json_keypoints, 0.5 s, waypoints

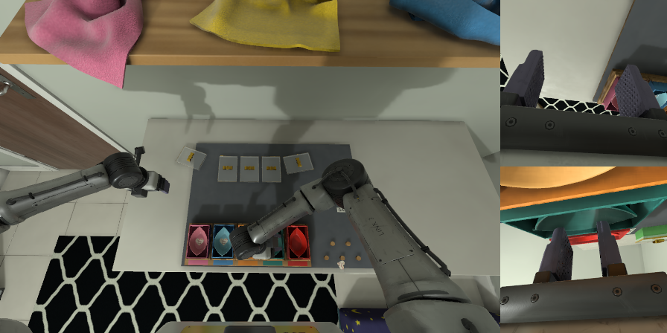R 216 -89 76, 0 -62 -78, 100 2 -1, 30. L 392 335 167, 0 0 -100, -1 -100 0, 81. Base. Head 0 69. Camera 216 0 822, 36 0 -93, 0 -100 0
{"right": {"points": [215.8, -14.8, 169.8, 191.0, -89.7, 75.9, 241.0, -88.8, 75.3]}, "left": {"points": [392.4, 335.1, 287.0, 391.8, 285.2, 166.8, 392.6, 385.8, 167.2]}, "base": [0.0, 0.0, 0.000], "head": [0.001, 1.199]}

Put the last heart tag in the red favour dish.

{"right": {"points": [189.9, -112.6, 227.8, 180.4, -159.0, 117.1, 197.8, -168.1, 121.3]}, "left": {"points": [392.4, 335.1, 287.0, 392.0, 285.1, 166.9, 392.7, 385.7, 167.1]}, "base": [-0.1, -0.2, 0.000], "head": [0.003, 1.199]}
